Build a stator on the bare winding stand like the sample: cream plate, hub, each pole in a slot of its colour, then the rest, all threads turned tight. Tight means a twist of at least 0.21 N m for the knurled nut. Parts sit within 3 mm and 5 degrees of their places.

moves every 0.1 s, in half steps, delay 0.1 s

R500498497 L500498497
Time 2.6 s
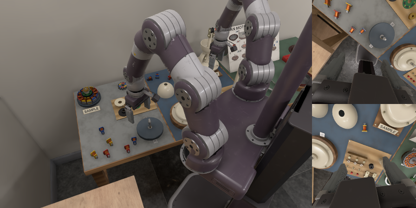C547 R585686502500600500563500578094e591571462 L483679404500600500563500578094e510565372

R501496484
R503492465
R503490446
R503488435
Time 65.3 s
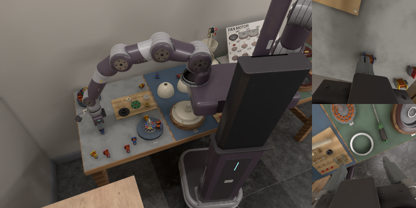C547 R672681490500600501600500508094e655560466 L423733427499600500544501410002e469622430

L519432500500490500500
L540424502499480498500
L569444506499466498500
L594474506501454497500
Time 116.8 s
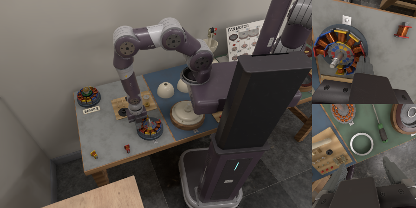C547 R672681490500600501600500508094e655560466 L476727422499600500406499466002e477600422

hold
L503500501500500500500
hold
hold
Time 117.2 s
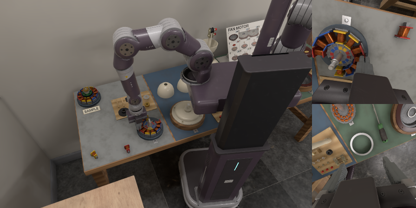C547 R672681490500600501600500508094e655560466 L476728422499600500406499465002e477601422

hold
L500496500
L497480499500502500500
L489464493500506500500
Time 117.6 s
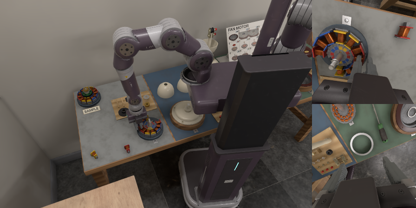C547 R672681490500600501600500508094e655560466 L476728422499600500406499465015e477601422

L458468473500522500500
L425484454500540500500
L400496441500552500500
L392500435500558500500
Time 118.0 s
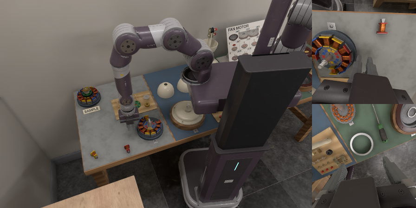C547 R672681490500600501600500508094e655560466 L465722415499600500401499485015e478596419

L389500434500558500500
L391498433499558503500
L392498435499558503500
L392500437499558503500
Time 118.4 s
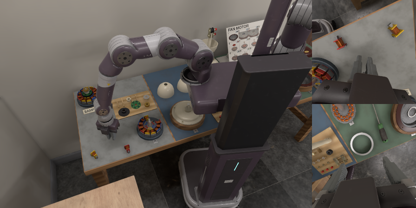C547 R672681490500600501600500508094e655560466 L441723401500600500404500527015e474603412

L397504440498554501500
L412512446498546501500
L443524465499532503500
L474532485499516503500
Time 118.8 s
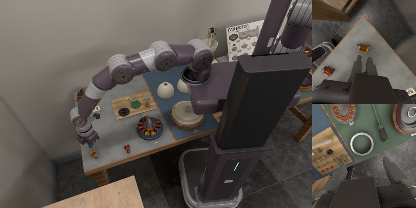C547 R672681490500600501600500508094e655560466 L421724389500600500420500560015e471619408

L492522496
L498508501
hold
hold
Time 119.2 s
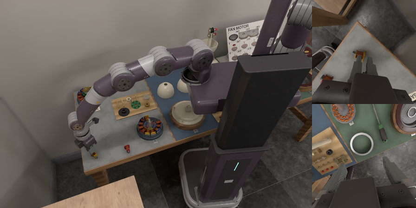C547 R672681490500600501600500508094e655561466 L419728388500600500422500563015e471628407

L504508501501508502500
L505518503500516500500
L505522503500514500500
L503518503500508500500
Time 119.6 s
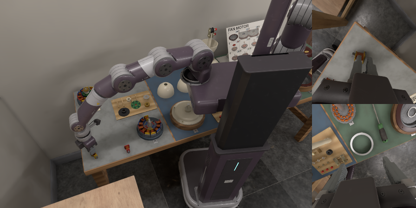C547 R672681490500600501600500508094e655561466 L419731388499600500427500568015e471630407

L503510501
L503506501500500500485
hold
hold
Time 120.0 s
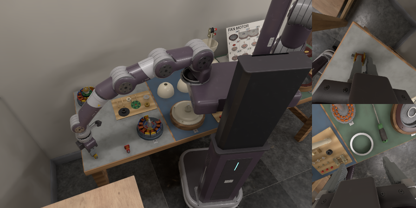C547 R672681490500600501600500508094e655560466 L420733388499600500428500570003e471632407

hold
L501500502
L501480502
L501454502
L503418501
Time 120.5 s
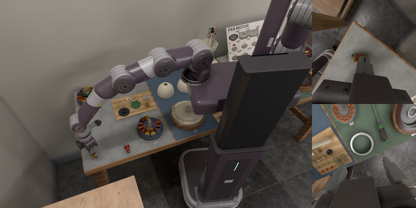C547 R671681490500600501600500508094e655561466 L419731388499600500428500570002e471631407

L510398505500502500500
L534400523500512500500
L562420546500522500500
L588454567499532498500
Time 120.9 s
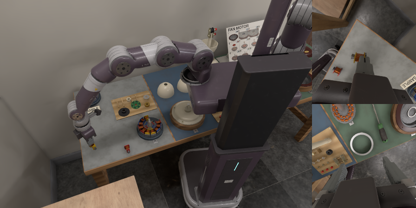C547 R672681490500600501600500508094e655561466 L424712391498600499432499574002e472611408

L604482579501538497500
L612496583501542497500
L614496584501542497500
L614498584501542497500
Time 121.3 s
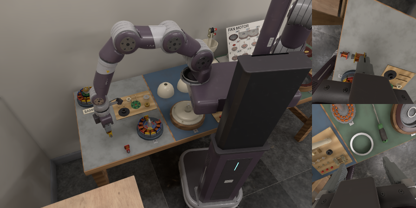C547 R672681490500600501600500508094e655560466 L445708407498600499455500589002e478592415

L614498584501542497500
L614498582499542498500
L614498582499542498500
L614498582501544497500
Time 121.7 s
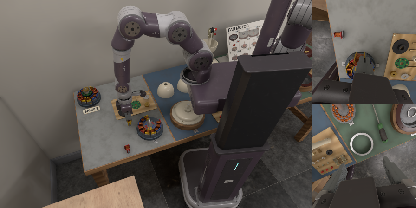C547 R672681490500600501600500508094e655560466 L468708424498600499483500599002e483584425

L611502581501542497500
L597522570500536500500
L578540555500528500500
L548548533502518499500
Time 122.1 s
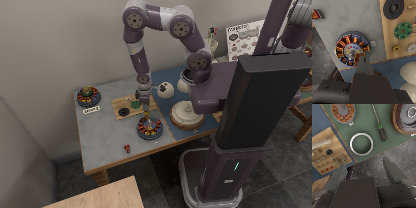C547 R672681490500600501600500508094e655560466 L489711440498600499511501599002e486583438

L523546514502508499500
L508528504
L504508501
hold
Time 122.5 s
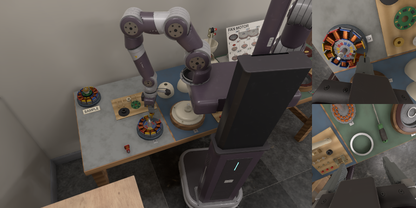C547 R672681490500600501600500508094e655560466 L493719443499600500517500599002e483593444

L502498499
L500502500
L498514501500502500500
L498524501
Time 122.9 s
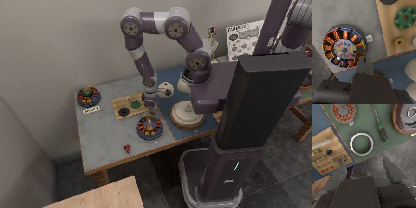C547 R672681490500600501600500508094e655560466 L493720443499600500517500599002e483593444

L500528500
L500524500
L502514499
hold
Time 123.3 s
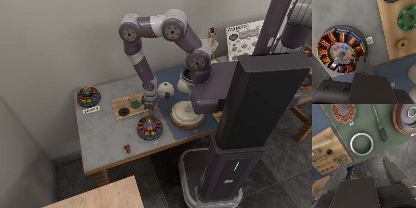C547 R672681490500600501600500508094e655560466 L493725443499600500518500598002e481599444

hold
hold
L503506501
L503514501
L500512500
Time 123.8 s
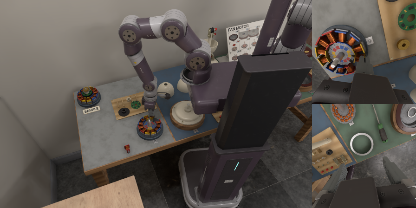C547 R672681490500600501600500508094e655560466 L493727443499600500518500598002e480601444

L500506500500500500513
hold
hold
hold
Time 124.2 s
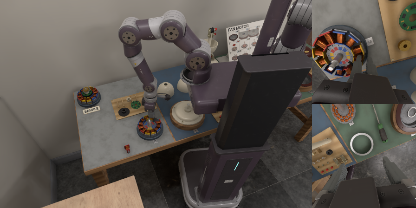C547 R672681490500600501600500508094e655560466 L493728443499600500518500598015e480603445

L502496499
L502474499
L498450494500498500500
L484436476500492500500
L469440453500482500500
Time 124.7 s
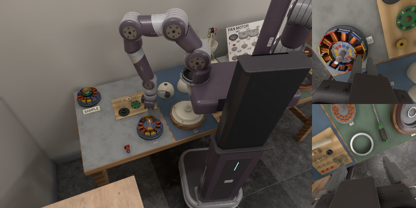C547 R672681490500600500600500508094e655560466 L492721442499600500517500599015e481597444

L450462428500474500500
L436486409499468498500
L431498400499466498500
L429500401500464500500
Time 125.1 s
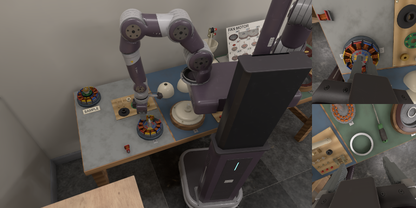C547 R672681490500600501600500508094e655561466 L481715426499600500497500600015e484588428

Re501500502 L432500402498464501500e508512432
Re501500504 L433504406500466500500e509520441
L439524412500470500500
L452546427498474501500
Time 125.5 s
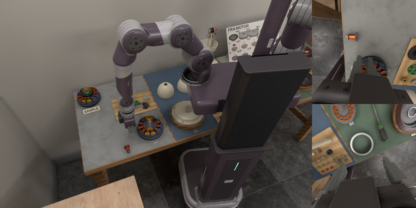C547 R672681490500600501600500508094e655560466 L467716406500600501472499596015e485590413

L469556453498484501500
L485552479498492501500
L496532495
L502512499
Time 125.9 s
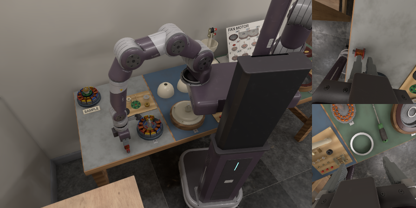C547 R672681490500600501600500508094e655560466 L461727398500600500463500593015e481602406

L503500501499500503500
hold
hold
L502512499
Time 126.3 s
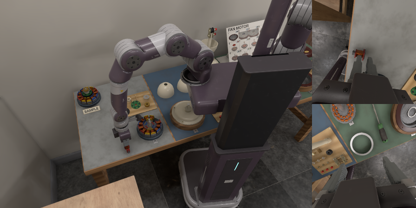C547 R672681490500600501600500508094e655560466 L461727398499600500463500593015e481603406

L501524497
L502526499
L501520502
L501512502
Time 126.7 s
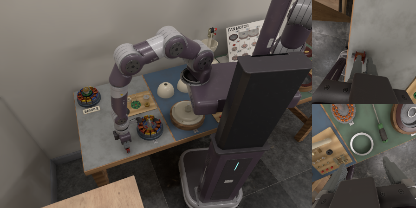C547 R672681490500600501600500508094e655560466 L461732397499600500463500593015e480607405

L503506501500498500485
hold
L503502501500500500500
hold
L503498501
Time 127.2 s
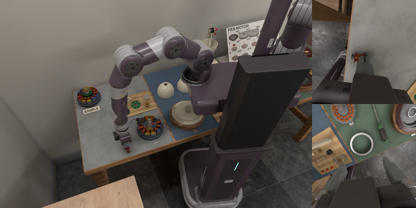C547 R672681490500600501600500508094e655560466 L461733397499600500462500593002e479609405

L503478501
L502448499
L503414501
L509396508500504500500
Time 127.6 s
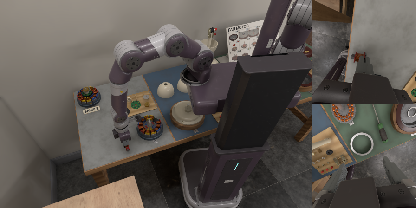C547 R672681490500600501600500508094e655560466 L461726397499600500462500593002e481604406

L528404531500522500500
L553430557501542497500
L570462577501556497500
L579486586499562498500
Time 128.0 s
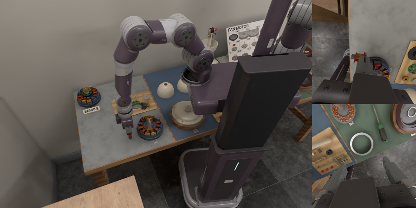C547 R672681490500600501600500508094e655560466 L469709405499600500482500598002e488586411

L582498588500564500500e503482551
Re499502498 L582500590502566499500e491488553
L584500589500566500500e490496562
L583504585499564498500e493506573
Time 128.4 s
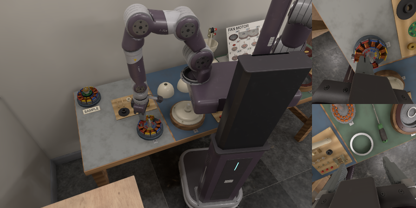C547 R672681490500600501600500508094e655560467 L485708423499600500528501596002e489581422

L572520576501556497500e484526570
L559538563502546499500e476550564
Re497502499 L539548538502530499500e479560546
L521546519502516499500
